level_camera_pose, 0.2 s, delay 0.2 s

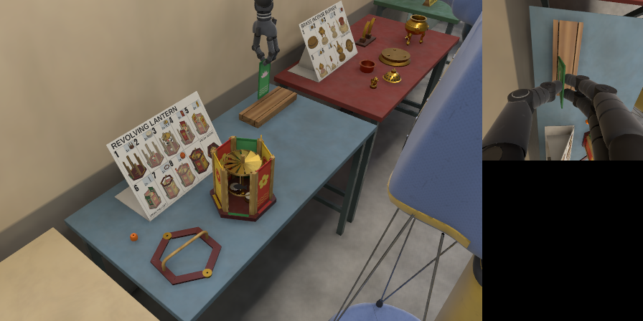R 103 830 1644, 6 100 -5, 77 -8 -63, 0, tips 0 -11 176, 15 10 178, -15 10 178. Base. Camera 1078, 0 65 76, 100 0 0
R526708661506600495577492437000t500500500i500500500m500500500 B500500500

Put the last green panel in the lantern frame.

R523695641505600495569493428000t500509496i500493497m500493497
